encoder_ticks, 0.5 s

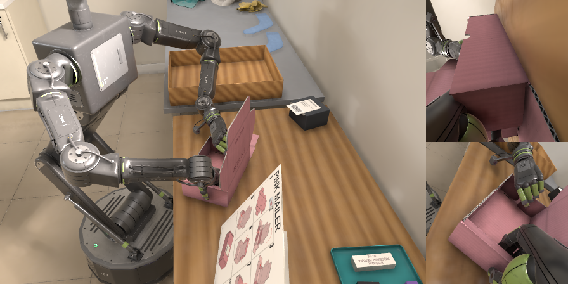R joints 68 38 -80 70 108 -68 -74, 513 -167 811, 1 -4 -100, -12 99 -4, 11, tips 15 38 121, 20 64 125, 3 63 124, -12 61 121, -27 62 109. L joints 66 40 -108 104 -39 -33 51, 529 58 815, 87 -2 -50, -8 98 -18, 0, tips 15 -35 105, 19 -52 109, 6 -46 62, -10 -43 56, -22 -42 51. Torso joints 398. Base. Camera 855 -857 1639, -33 71 -62, 92 39 -3
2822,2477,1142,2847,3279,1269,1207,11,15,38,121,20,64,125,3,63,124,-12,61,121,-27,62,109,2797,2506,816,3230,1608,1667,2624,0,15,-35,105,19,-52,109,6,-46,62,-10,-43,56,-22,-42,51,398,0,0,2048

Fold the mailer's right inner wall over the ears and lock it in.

2818,2476,1144,2841,3284,1269,1200,0,18,62,111,20,42,116,4,50,118,-12,55,119,-27,62,109,2755,2501,831,3203,1529,1654,2647,10,17,-29,106,17,-65,108,6,-43,75,-10,-41,62,-21,-39,58,397,0,0,2048
